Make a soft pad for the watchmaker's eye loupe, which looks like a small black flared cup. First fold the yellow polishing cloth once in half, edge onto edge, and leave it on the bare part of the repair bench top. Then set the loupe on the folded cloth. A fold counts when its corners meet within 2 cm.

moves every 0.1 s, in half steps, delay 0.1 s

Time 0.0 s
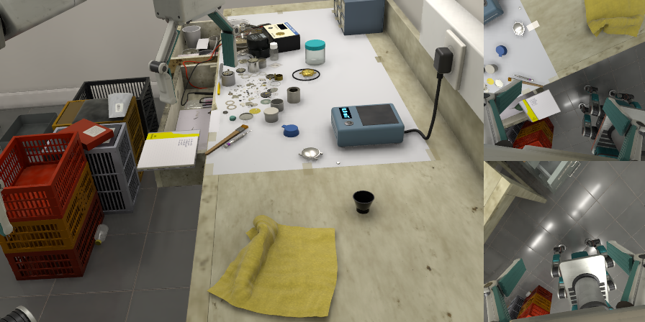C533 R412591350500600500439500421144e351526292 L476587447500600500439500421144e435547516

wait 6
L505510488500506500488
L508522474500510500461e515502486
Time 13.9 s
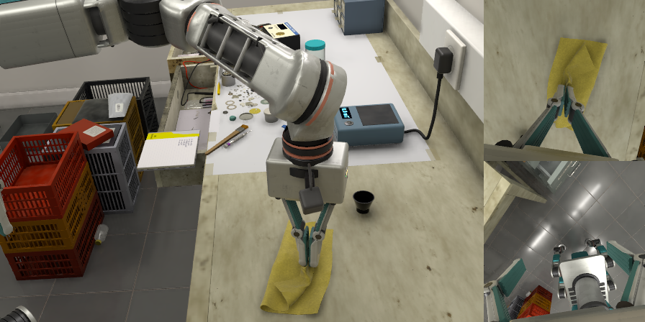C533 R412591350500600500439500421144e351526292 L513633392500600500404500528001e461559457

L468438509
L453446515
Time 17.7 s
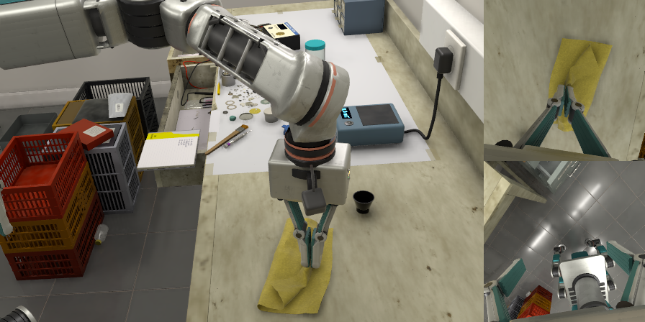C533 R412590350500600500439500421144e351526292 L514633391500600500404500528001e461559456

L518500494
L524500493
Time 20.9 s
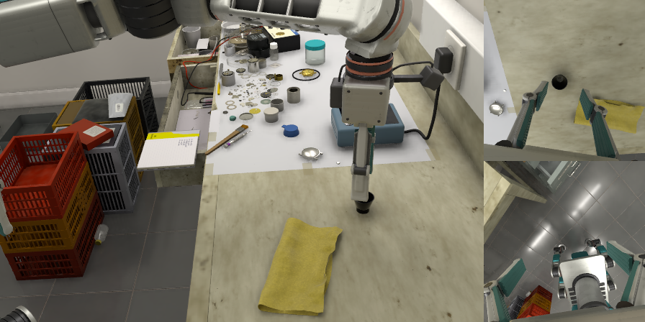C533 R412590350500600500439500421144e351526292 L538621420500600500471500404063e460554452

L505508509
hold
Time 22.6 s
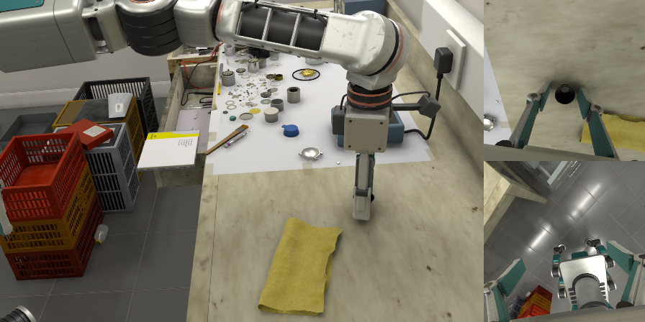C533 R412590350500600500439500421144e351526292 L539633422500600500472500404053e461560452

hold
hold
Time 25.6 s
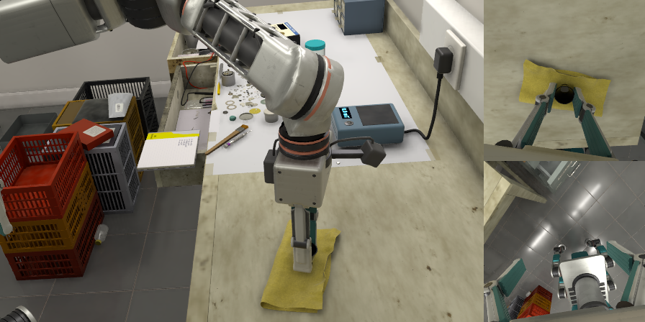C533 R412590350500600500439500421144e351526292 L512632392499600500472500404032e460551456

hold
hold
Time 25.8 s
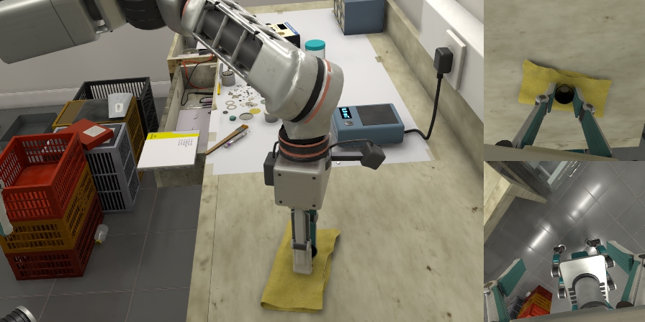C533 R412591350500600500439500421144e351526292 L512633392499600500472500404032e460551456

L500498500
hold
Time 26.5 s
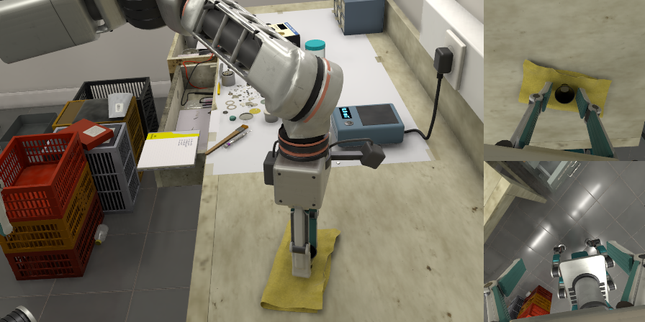C533 R412590350500600500439500421144e351526292 L512632392499600500472500404060e460551456

hold
L500490500
L500476500
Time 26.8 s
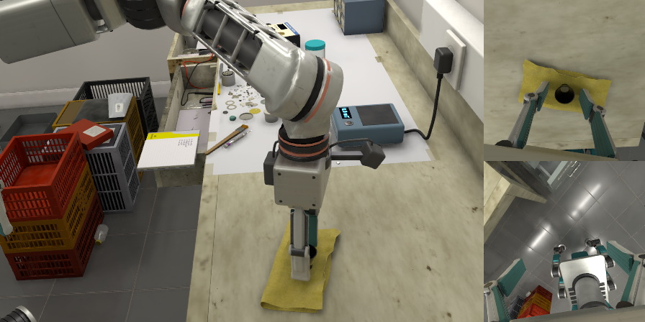C533 R412590350500600500439500421144e351526292 L512632392499600500472500404060e460551456

L500452500
L499432503
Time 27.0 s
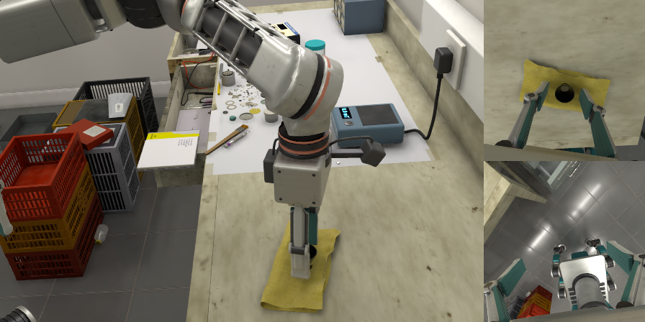C533 R412591350500600500439500421144e351526292 L512631392499600500472500404060e460550456

L494416513
L485412525
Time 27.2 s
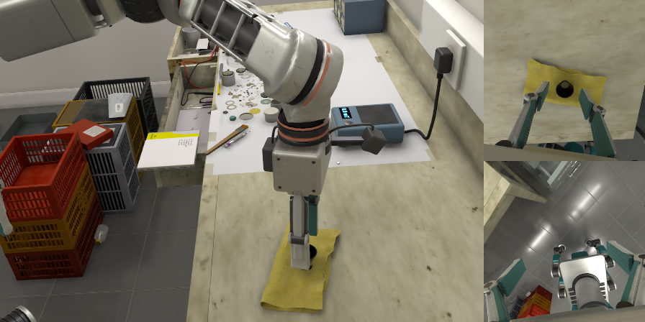C533 R412590350500600500439500421144e351526292 L512625392500600500472500404060e460548457

L476414539
L473420548
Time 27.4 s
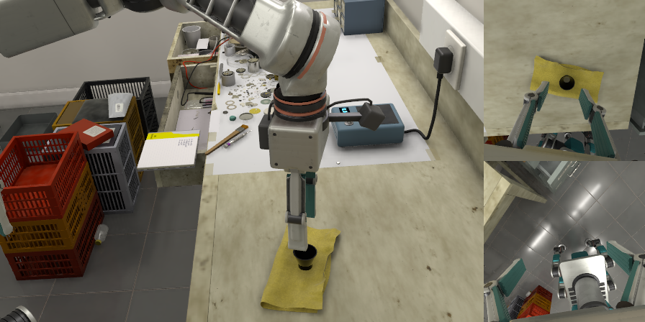C533 R412590350500600500439500421144e351526292 L511617394500600500472500404060e459544460

L473434548
L476450539
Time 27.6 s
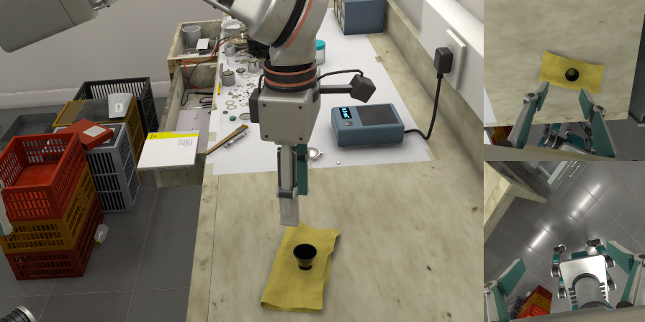C533 R412590350500600500439500421144e351526292 L509609398500600500472500404060e458540466

L485468525e491480524
Le495486507
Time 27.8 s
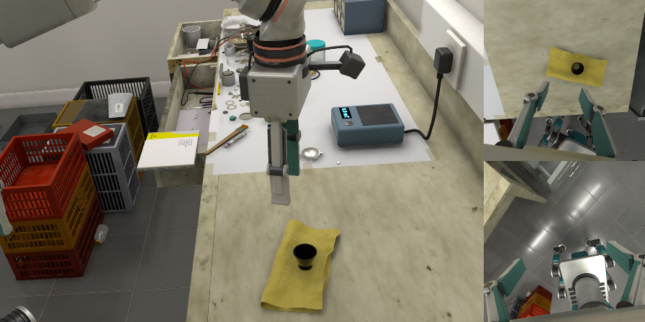C533 R412590350500600500439500421144e351526292 L506604402500600500472500404060e456538470

hold
hold
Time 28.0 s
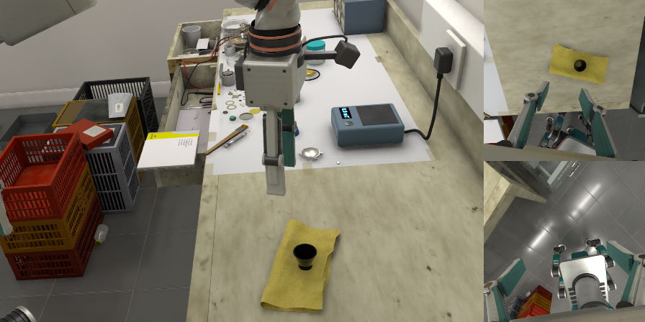C533 R412591350500600500439500421144e351526292 L505602404500600500472500404060e456537472

hold
hold
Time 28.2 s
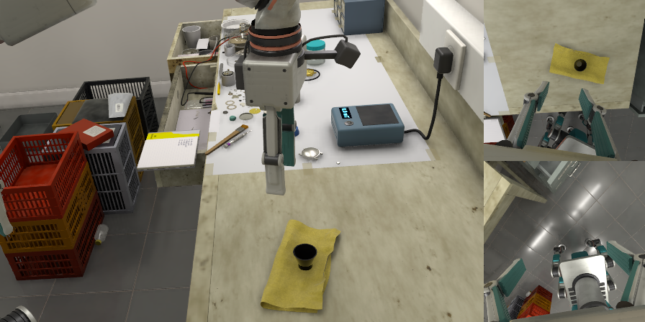C533 R412591350500600500439500421144e351526292 L505602404499600500472500404060e456536472

hold
L500500500
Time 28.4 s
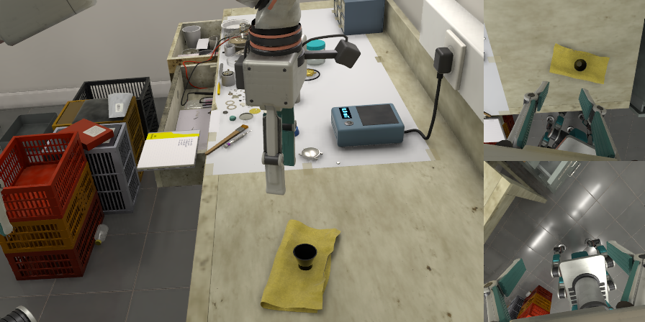C533 R412590350500600500439500421144e351526292 L505602404499600500472500404060e456536471

hold
hold
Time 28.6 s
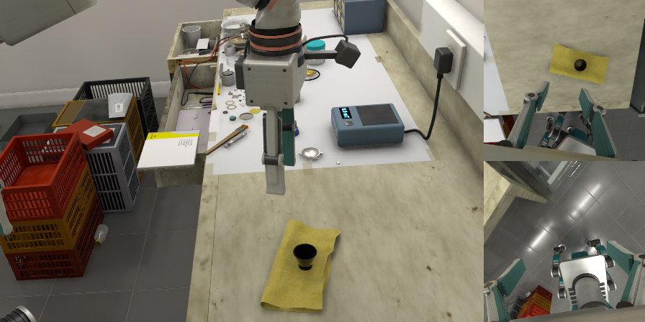C533 R412590350500600500439500421144e351526292 L505602403499600500472500404060e456536471

hold
hold
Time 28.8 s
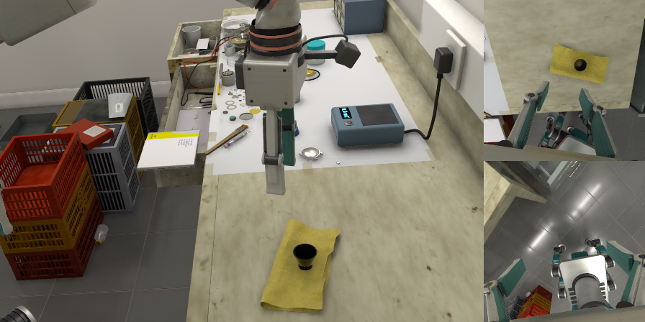C533 R412590350500600500439500421144e351526292 L505602404499600500472500404060e456536471

done
